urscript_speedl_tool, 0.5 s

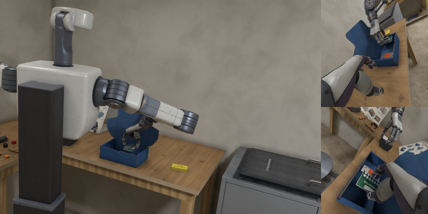R -93 688 1707, 0 100 0, -93 0 37, 44, tips 15 14 124, 24 74 125, 6 74 126, -10 43 56, -22 42 51. L -348 651 1766, 20 98 4, -96 21 -20, 70, tips 15 -5 125, 24 -89 125, 6 -89 125, -10 -40 66, -21 -39 60. Base. Camera 1630, 3 26 97, 99 -10 0

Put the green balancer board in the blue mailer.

speedl(in_tool([-0.007, -0.002, 0.112, 0.00, 0.00, 0.00]), a=5) # right
rq_move(176) # right
set_thumb([0.000, 0.000, 0.000]) # right
set_index([0.000, 0.000, 0.000]) # right
set_middle([0.000, 0.000, 0.000]) # right
set_ring([0.000, 0.000, 0.000]) # right
set_little([0.000, 0.000, 0.000]) # right
speedl(in_tool([0.000, 0.000, 0.000, 0.00, 0.00, 0.00]), a=5) # left
rq_move(70) # left
set_thumb([0.000, 0.000, 0.000]) # left
set_index([0.000, 0.000, 0.000]) # left
set_middle([0.000, 0.000, 0.000]) # left
set_ring([0.000, 0.000, 0.000]) # left
set_little([0.000, 0.000, 0.000]) # left
set_base([0.000, 0.000, 0.000])
